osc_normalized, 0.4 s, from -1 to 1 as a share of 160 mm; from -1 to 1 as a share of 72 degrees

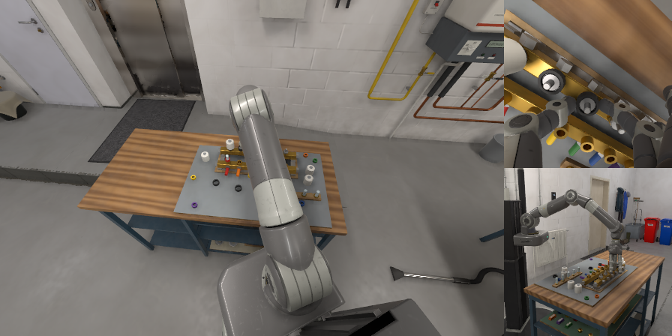R 722 -169 100, 0 1 -100, 7 -100 -1, 32, tips 0 -30 176, 30 111 167, 0 26 178, -30 111 167. Base. Head -22 51. Camera 11 128 861, 59 -24 -77, -38 -92 0

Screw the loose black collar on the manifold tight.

[0.003, 0.003, -0.002, -0.002, -0.006, 0.588, 0.50, 0.000, -0.016, 0.001, 0.000, 0.008, -0.005, 0.000, 0.019, 0.002, 0.000, 0.008, -0.005, 0.000, 0.000, 0.000, 0.000, 0.000]
